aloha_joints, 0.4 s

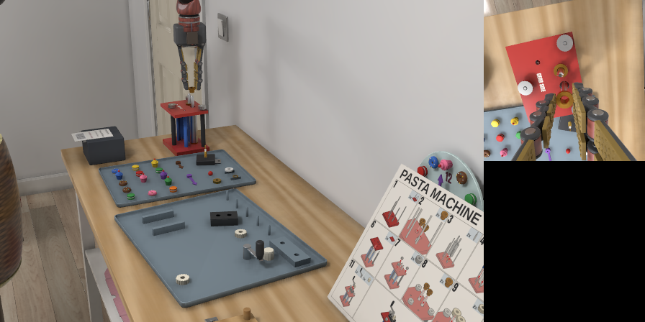R joints -10 50 15 49 0 66 121, 812 145 214, 0 1 -100, 94 -35 0, 21. Torso joints 311. Base. Camera -209 -1566 745, 54 76 -37, 81 -58 -1
[-0.180, 0.868, 0.263, 0.850, 0.007, 1.154, 2.108, 0.16, 0.311, 0.000, 0.000, 0.000]

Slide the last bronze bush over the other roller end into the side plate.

[-0.180, 0.874, 0.264, 0.848, 0.008, 1.149, 2.109, 0.13, 0.311, 0.000, 0.000, 0.000]
